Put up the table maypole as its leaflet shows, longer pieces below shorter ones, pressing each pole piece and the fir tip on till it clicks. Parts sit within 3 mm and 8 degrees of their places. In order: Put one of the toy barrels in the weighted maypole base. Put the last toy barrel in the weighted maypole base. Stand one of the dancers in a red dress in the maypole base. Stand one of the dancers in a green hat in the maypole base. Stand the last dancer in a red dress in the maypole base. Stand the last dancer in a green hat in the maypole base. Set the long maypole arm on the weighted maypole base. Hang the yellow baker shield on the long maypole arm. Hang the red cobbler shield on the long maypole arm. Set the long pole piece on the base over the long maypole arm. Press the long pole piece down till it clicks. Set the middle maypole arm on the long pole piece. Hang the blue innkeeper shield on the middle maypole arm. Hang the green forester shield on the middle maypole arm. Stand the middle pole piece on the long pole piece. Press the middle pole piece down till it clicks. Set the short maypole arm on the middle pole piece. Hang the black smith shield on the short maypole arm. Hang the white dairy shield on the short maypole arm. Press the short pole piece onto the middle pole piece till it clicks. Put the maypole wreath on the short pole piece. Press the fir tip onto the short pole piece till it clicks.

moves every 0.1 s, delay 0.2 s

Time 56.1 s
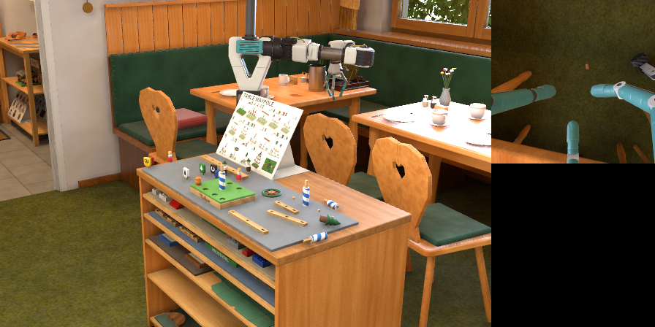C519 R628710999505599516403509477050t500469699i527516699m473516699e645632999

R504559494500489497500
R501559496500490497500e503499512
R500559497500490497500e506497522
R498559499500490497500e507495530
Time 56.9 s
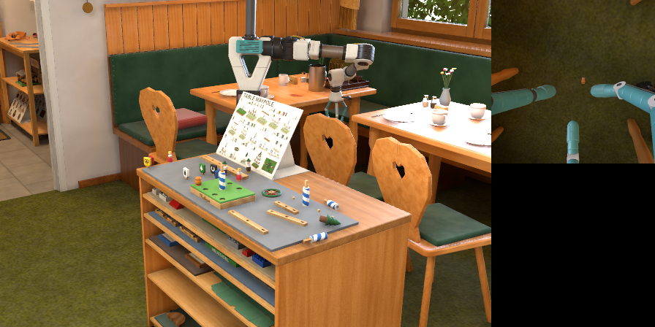C519 R630749999508598516412514454050t500469699i527516699m473516699e648629999

R490558504500489497500e501514552
R490558505500489497500e498520553
R488558507499489497500e495527550
R487558508499489497500
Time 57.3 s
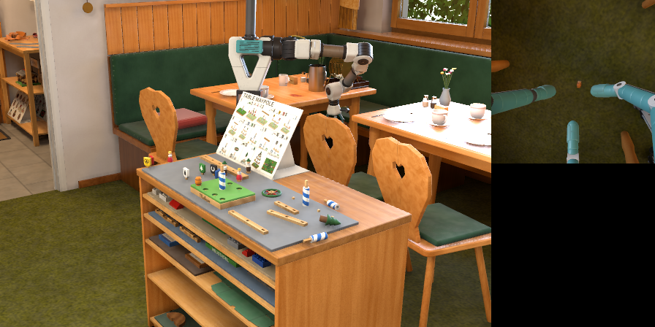C519 R627769999508598517419516444050t500469699i527516699m473516699e649633999

R485558508499489497500
R484557508500489497500
R484556510500488497500
R484556510500488497500e478539545
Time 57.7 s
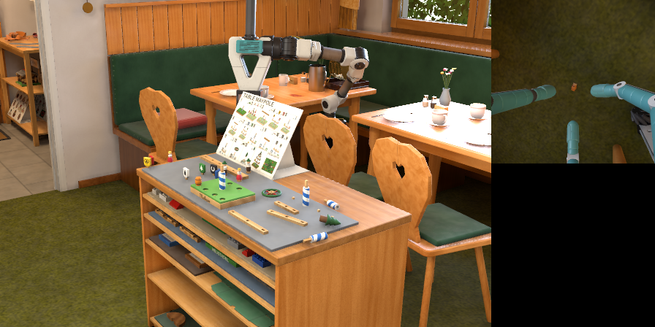C519 R623789999509598516427518434050t500469699i527516699m473516699e645643999

R483556511500488497500e474540544
R483556511500488497500
R482555511499488497500
R482553511499489497500
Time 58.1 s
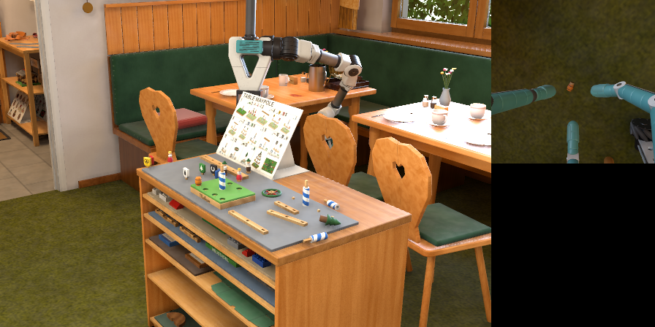C519 R619807999510598517438520424050t500469699i527516699m473516699e638656999

R484546511499490497500e466539528
R487537508500492498500e470531522
R492523505
hold
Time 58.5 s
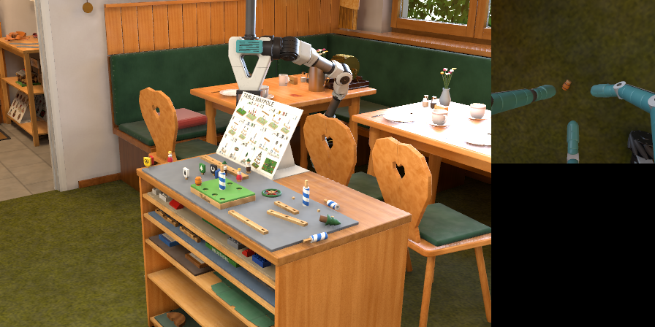C519 R613824999511598517447520417050t500469699i527516699m473516699e627669999

hold
hold
hold
hold
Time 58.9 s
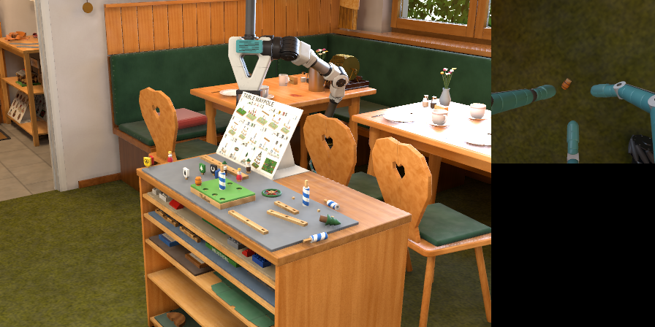C519 R613827999511598518449521417050t500469699i527516699m473516699e625671999

hold
hold
R500498499
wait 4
R499503498e504510489
R498510497e508523477
R498520495499500500500e510536470
R499527496e508544469
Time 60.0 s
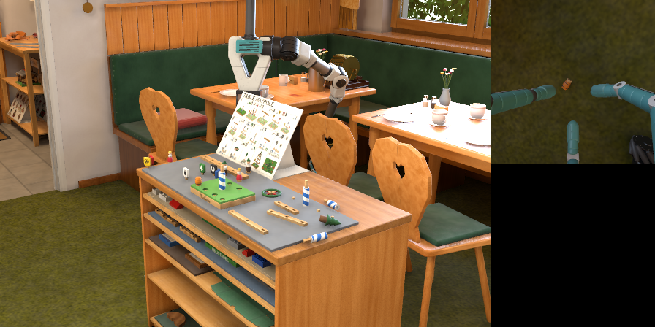C519 R613828999511598518449521416050t500469699i527516699m473516699e626674999

R500532497e505547473
R501531498e504544478
R500528498500500500500e504540483
R500526499e504537486
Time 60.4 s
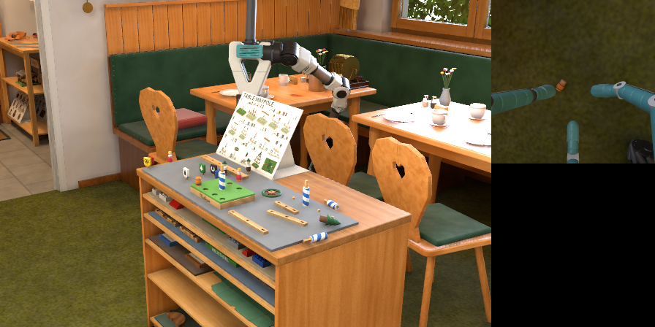C519 R612839999510598516449519416050t500469699i527516699m473516699e628688999

R500525499e504535488
R500524499e504534489
R499524500e503534489
R499523500e503534488
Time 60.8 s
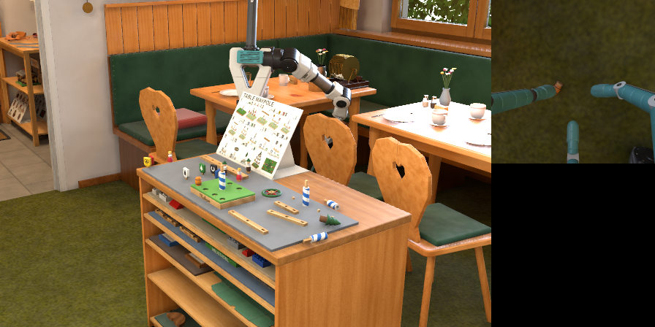C519 R612848999510598516449519416050t500469699i527516699m473516699e630699999

R500523501501500499500e502535487
R500521503e502535485
R501516504e503532484
R501508505502500499500e501524484
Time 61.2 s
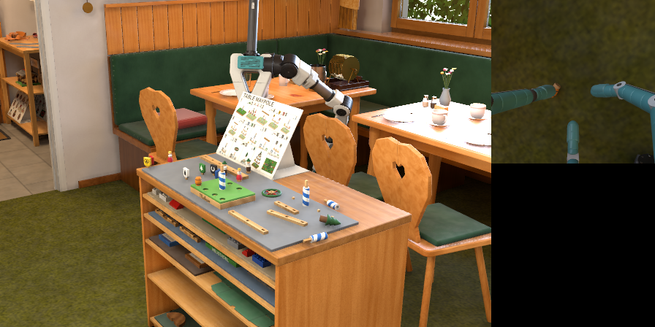C519 R612856999511598516449519416050t500469699i527516699m473516699e631711999

R501497501501500500500
R500502497
hold
R499500499
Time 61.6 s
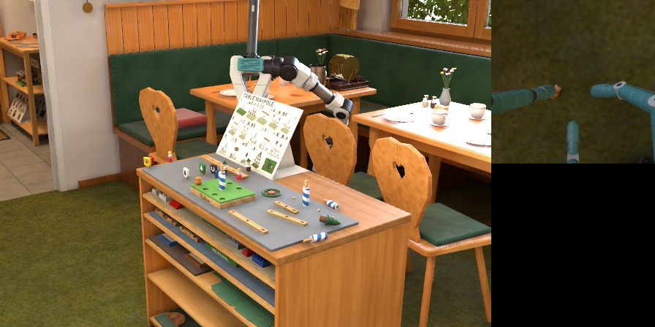C519 R612856999511598517449520416050t500469699i527516699m473516699e631712999

hold
R499499500
R496503505
R492507512499501500500
R488511518499502500500
